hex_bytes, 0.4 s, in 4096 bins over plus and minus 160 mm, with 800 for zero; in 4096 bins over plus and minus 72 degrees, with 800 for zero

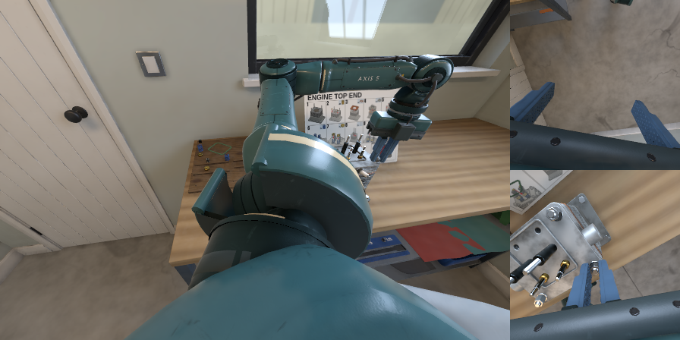R 350 281 394, 0 100 0, 98 0 -19, 12. L -459 231 -36, 0 100 0, -22 0 -98, 110. Base. Head -77 40. Camera 455, 0 64 77, 100 0 0

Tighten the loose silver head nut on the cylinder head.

7FF800800805809C10C03800800800800800800000800800800800800
